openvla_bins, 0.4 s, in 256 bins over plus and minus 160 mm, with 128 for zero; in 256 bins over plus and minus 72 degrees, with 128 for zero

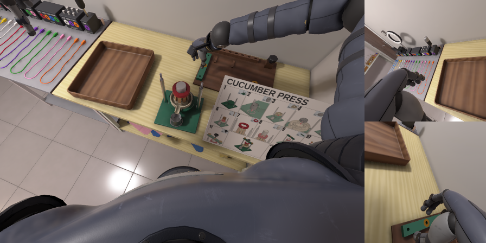R 76 -273 685, 6 38 92, -46 -81 36, 44, tips 15 17 125, 24 76 126, 7 76 125, -10 40 67, -22 39 60. L -368 -252 356, 0 40 92, 46 82 -36, 96, tips 15 12 123, 21 -106 124, 4 -106 125, -13 -107 122, -28 -104 102. Base. Head -12 66. Camera 654, 0 -41 -91

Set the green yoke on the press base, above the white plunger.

141 111 151 129 118 103 115 128 128 128 128 128 128 128 128 128 128 128 128 128 128 128 128 128 128 128 128 128 255 128 128 128 128 128 128 128 128 128 128 128 128 128 128 128 128 128 128 128 128
